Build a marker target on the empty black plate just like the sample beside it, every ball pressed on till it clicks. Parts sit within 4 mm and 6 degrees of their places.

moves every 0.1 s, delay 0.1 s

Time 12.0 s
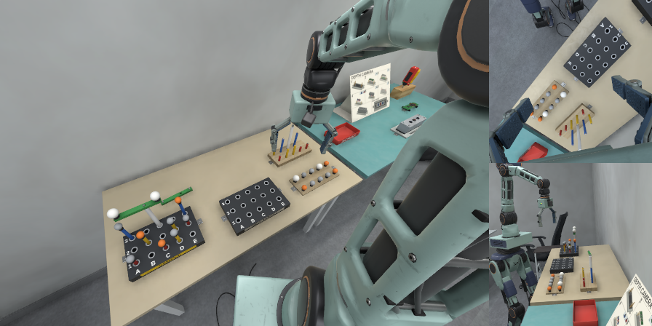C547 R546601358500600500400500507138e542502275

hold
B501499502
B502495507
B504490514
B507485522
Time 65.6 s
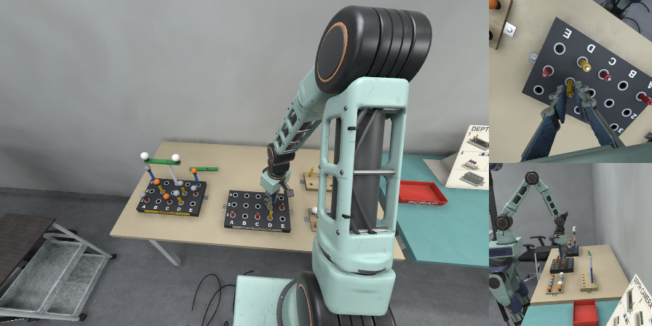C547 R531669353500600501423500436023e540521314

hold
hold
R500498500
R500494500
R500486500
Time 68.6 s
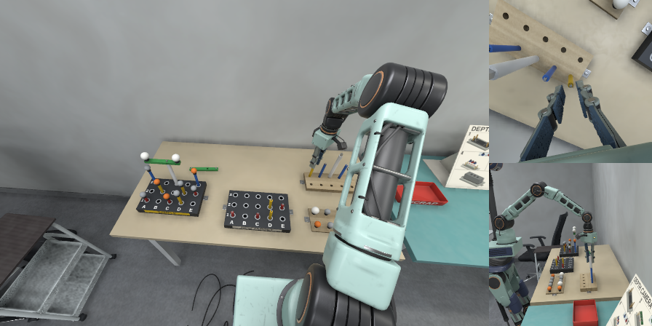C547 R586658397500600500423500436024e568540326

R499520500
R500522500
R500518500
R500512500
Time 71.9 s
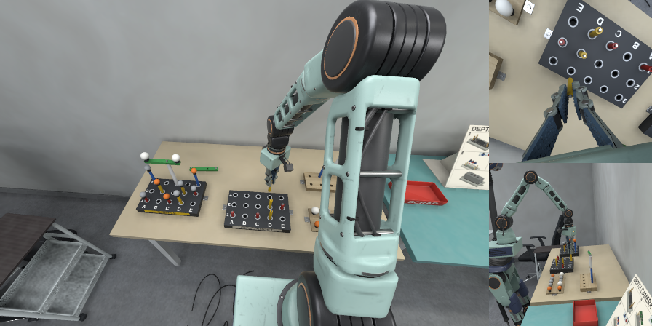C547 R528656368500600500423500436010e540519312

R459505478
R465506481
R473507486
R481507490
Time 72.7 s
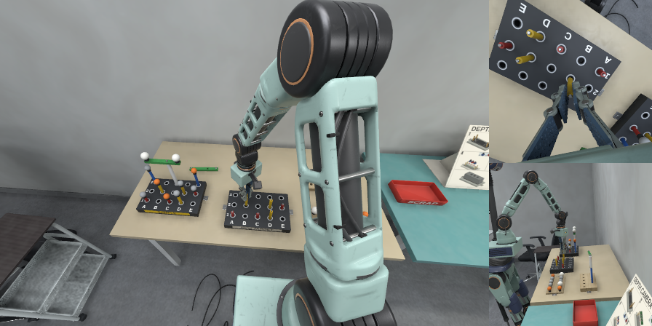C547 R505661355500600500423500436010e527519311

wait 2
R500500500
R499502500
R499504500
R500505501
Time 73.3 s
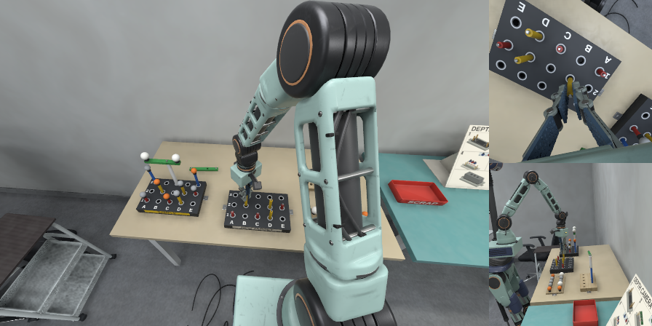C547 R505662355500600500423500436010e527519311

R501505500
R500505500
R500506500
R500506500
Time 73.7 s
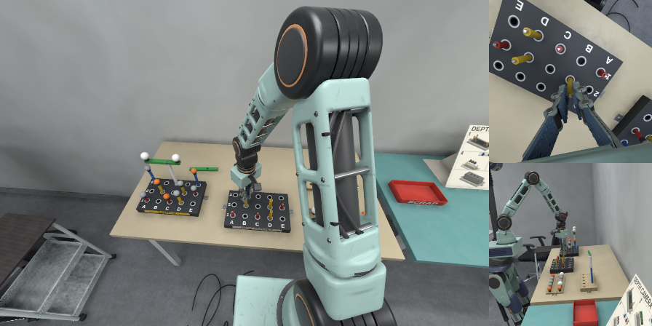C547 R505664356500600500423500436010e526521313

R500505500
R500505500
R500506500
R500506500
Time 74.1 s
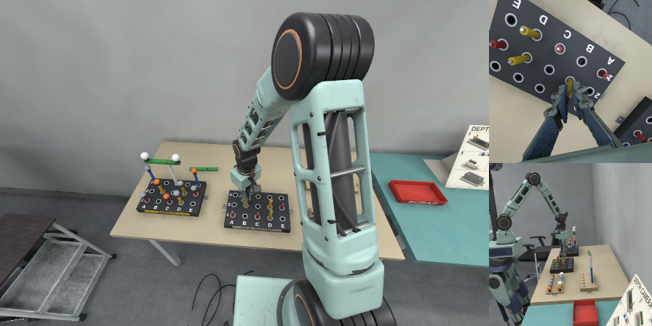C547 R505666356500600500423500436010e525522314

R500505500
R500503500
hold
hold
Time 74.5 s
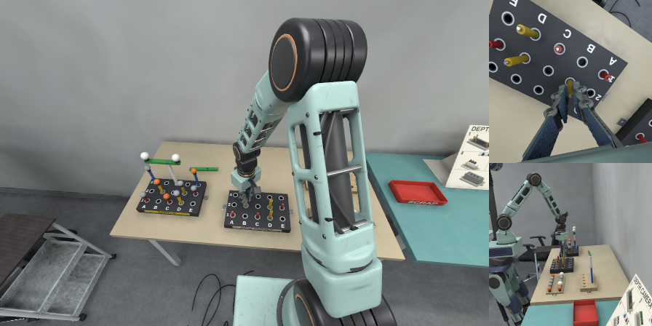C547 R505669356500600500423500436010e525523316

R500500500500500500514
hold
hold
hold
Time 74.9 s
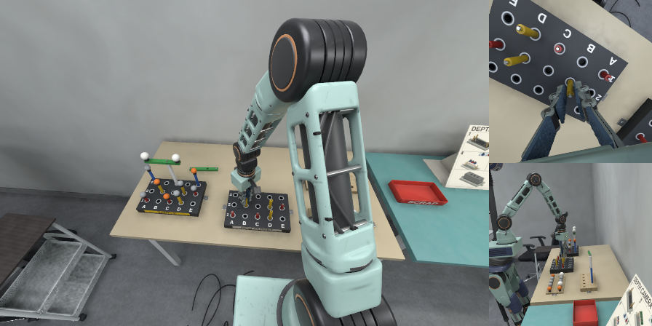C547 R505669356500600500423500436023e525523316

hold
R500496500
R500491500
R500481500
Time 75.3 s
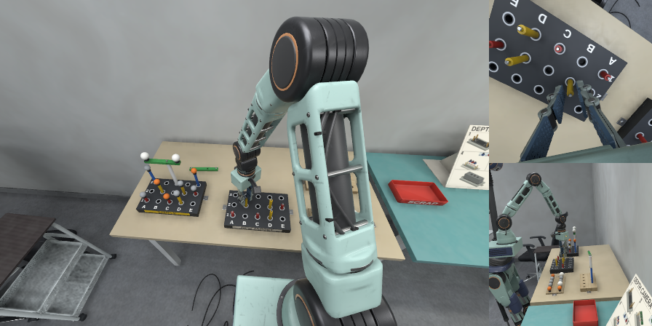C547 R505667356500600500423500436024e525523315

R500472500
R504466502
R509465504
R518471509
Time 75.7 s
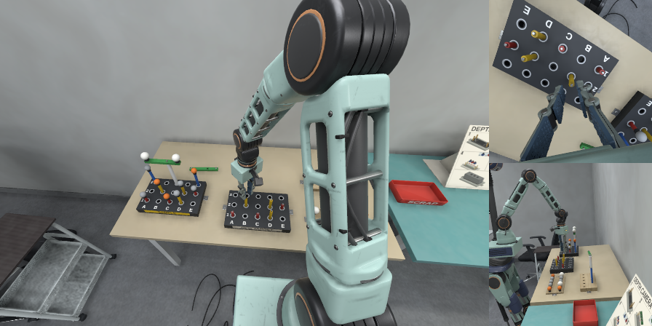C547 R506655356500600500423500436024e528517308

R527478513
R536487517
R542495519
R547500521
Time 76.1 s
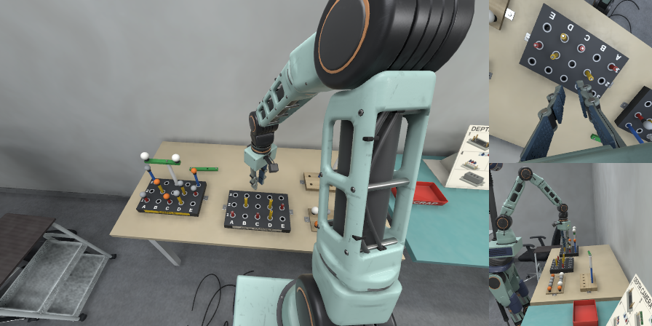C547 R519646362500600500424500436024e535513303

R549501522
R548501521
R548501521
R548501521
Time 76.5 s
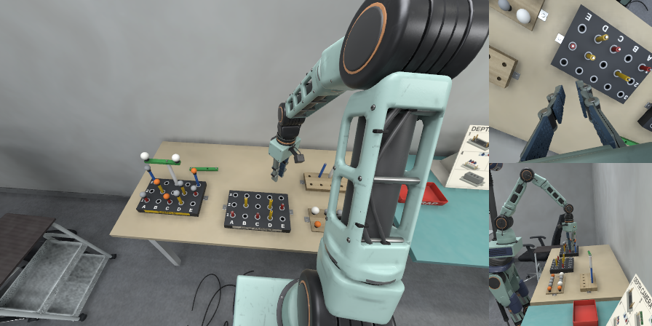C547 R540647371499600500424499436024e544516308

R548501521
R548501521
R547501521
R548501522
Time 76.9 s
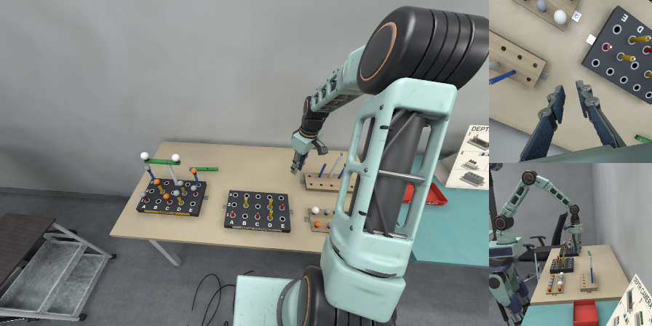C547 R562647380500600499423499436024e554521312

R547501522
R548501521
R548502521
R541503518
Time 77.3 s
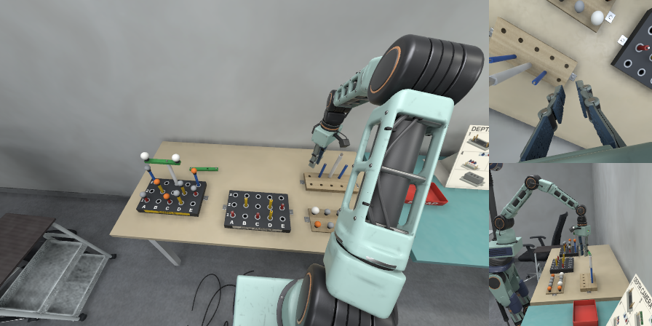C547 R583647389500600499423499436024e564529318

R535505516
R525506512
R517505508
R509504504
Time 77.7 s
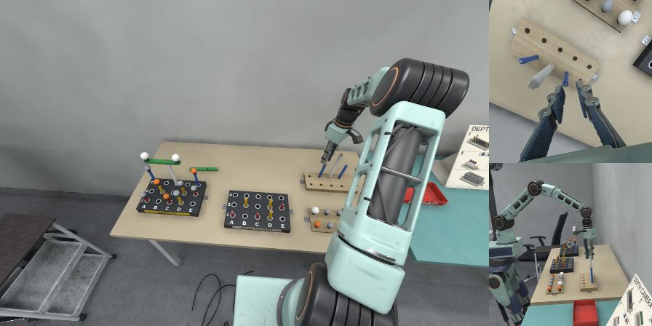C547 R596649395499600499423499436024e571538323

R503504501
hold
hold
hold
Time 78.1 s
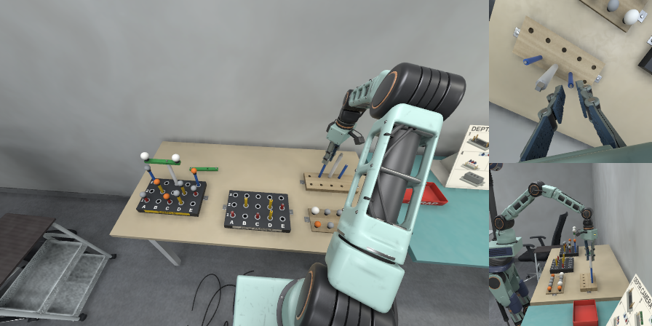C547 R598651396500600500423500436024e572540323

R499506500
R499513500
R499520500
R500522500
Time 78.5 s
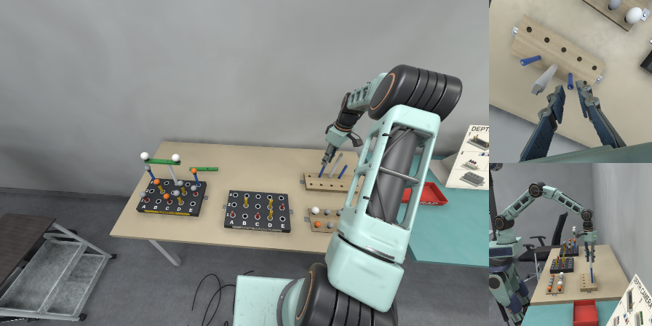C547 R598654396500600500423500436024e572541324

R500519500
R500512500
R500506500
hold
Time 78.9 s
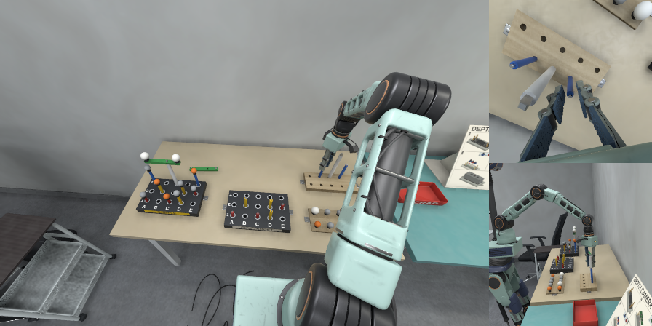C547 R598661396500600500423500436024e573544326

R500500500
R500500500500500500475
hold
hold
hold
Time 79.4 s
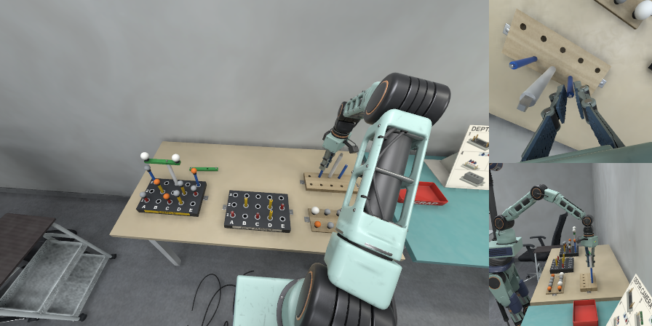C547 R598662396500600500423500436011e573545327

hold
hold
R500497500
R500493500
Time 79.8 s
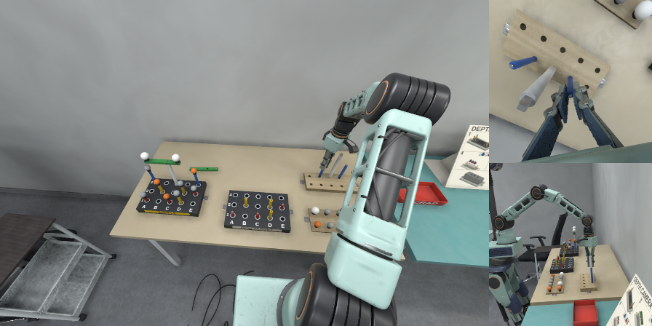C547 R598662396500600500423500436010e573545327

R499485500
R499476499
R494470498
R487469497
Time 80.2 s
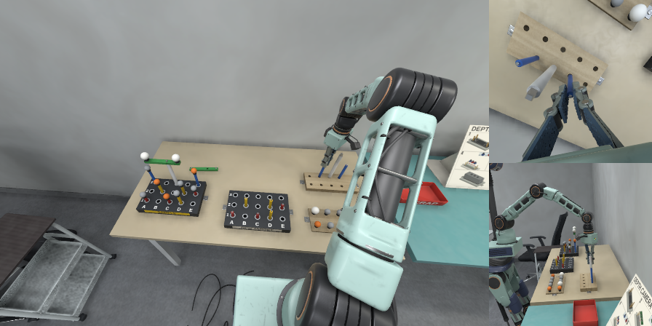C547 R598655396500600500423500436010e572541325

R477475494
R467484491
R458492489
R452499488
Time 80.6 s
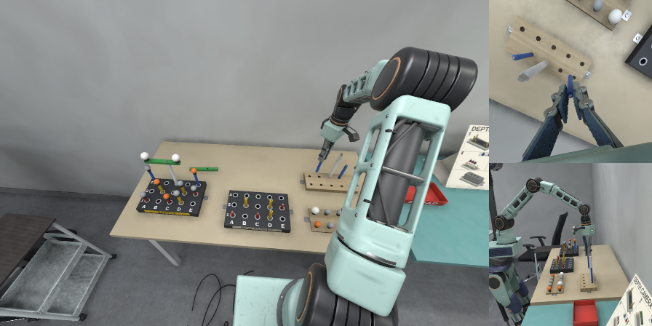C547 R588645394500600500423500436010e567532320

R449503486
R450504486
R449504486
R448504486
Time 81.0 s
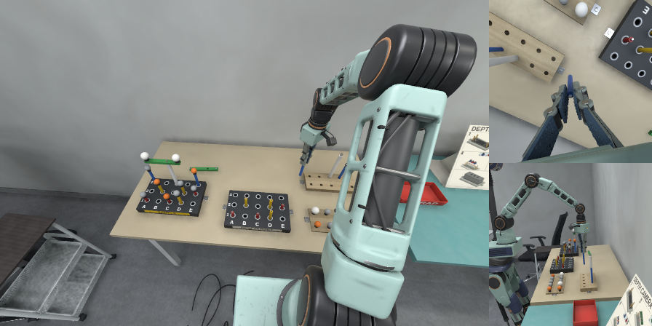C547 R566645388500600500423500436010e557525317

R448503487
R449503487
R448504486
R449504486
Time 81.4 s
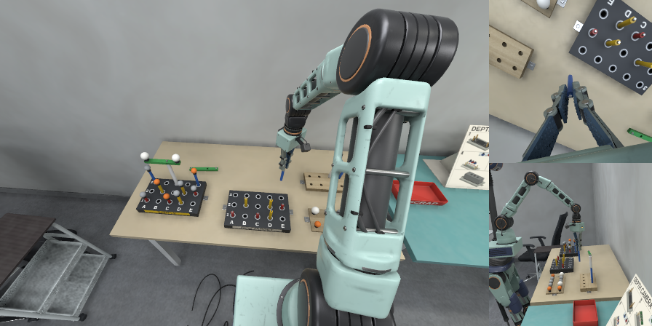C547 R543647382500600500423500436010e546521314

R448503486
R449503487
R448504486
R448504486
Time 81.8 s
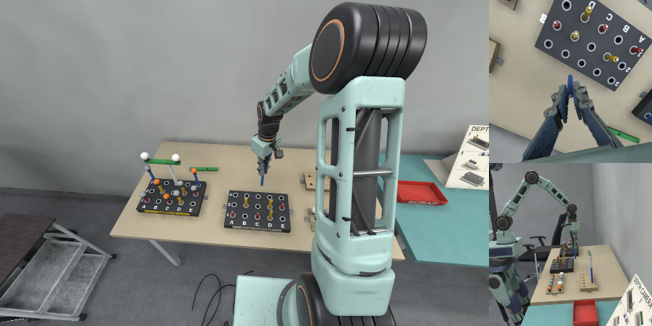C547 R520648376500600500423500436010e536520313

R452505487
R460506489
R468507492
R477507494
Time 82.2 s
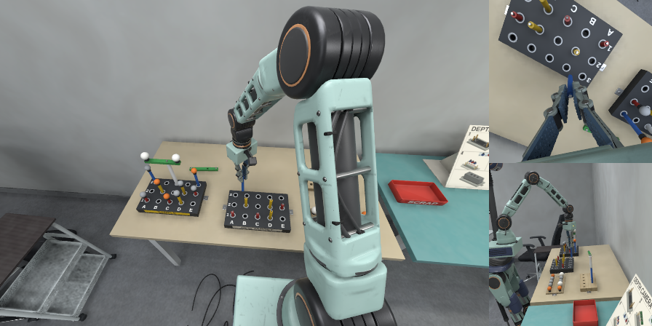C547 R500651371500600500423500436010e526521313

R487506497
R494504499
R499502500
R500501500
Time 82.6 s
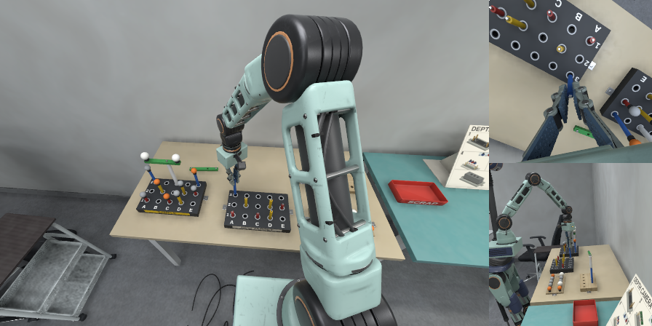C547 R493653369500600500423500436010e523522314

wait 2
R500500500
R501501500
R501503500
R501504500
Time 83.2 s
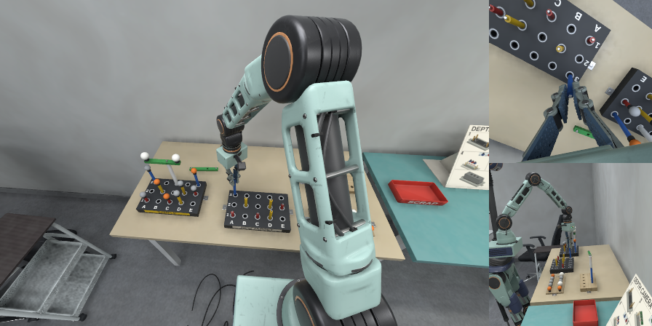C547 R493654369500600500423500436010e523523314

R500505499
R500506499
R500506500
R500505500
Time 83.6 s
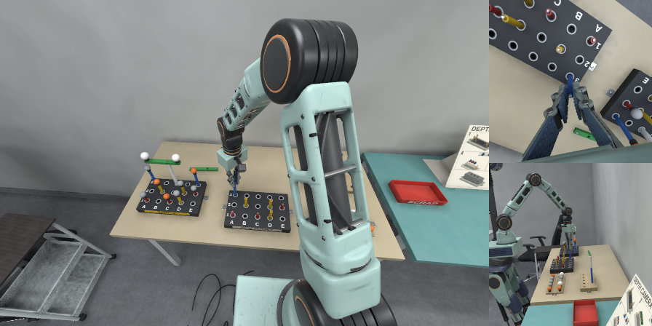C547 R493656369500600500423500436010e522524315

R500505500
R500506500
R500506500
R500505500
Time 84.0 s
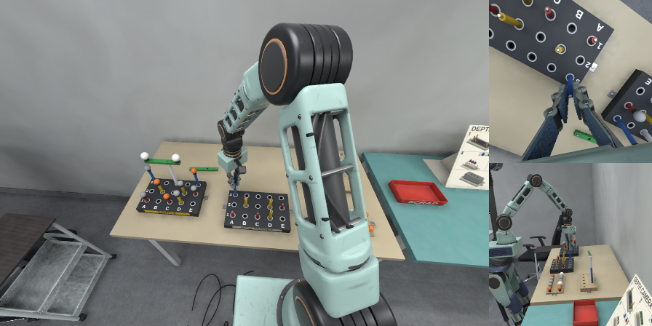C547 R493659369500600500423500436010e522525317

R500505500
R500505500
hold
hold
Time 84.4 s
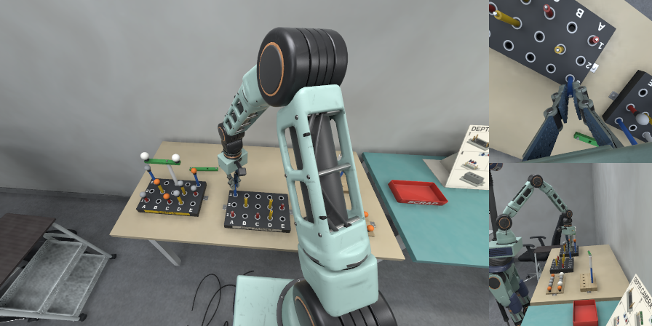C547 R493661369500600500423500436010e521526318

hold
R500500500500500500514
hold
hold
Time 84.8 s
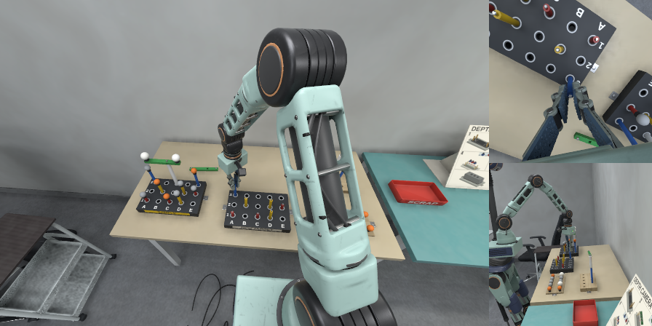C547 R493661369500600500423500436012e521526318

hold
hold
hold
R500497500
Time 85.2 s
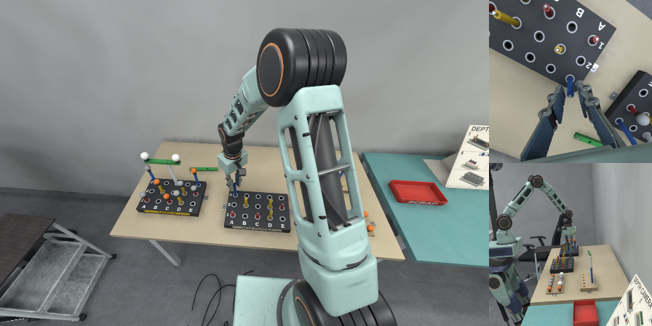C547 R493661369500600500423500436024e521526318

R500493500
R500486500
R500476500
R503467501
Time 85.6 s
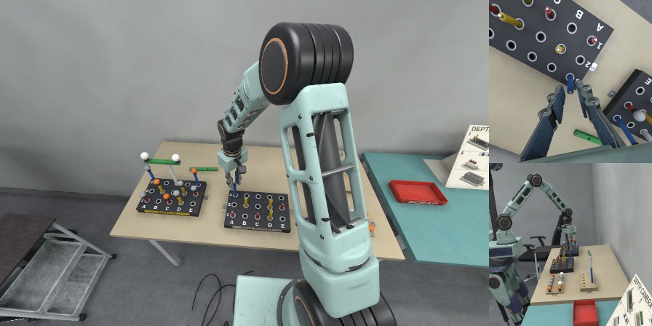C547 R493656369500600500423500436024e522524316

R508463502
R516465504
R527472506
R537481509
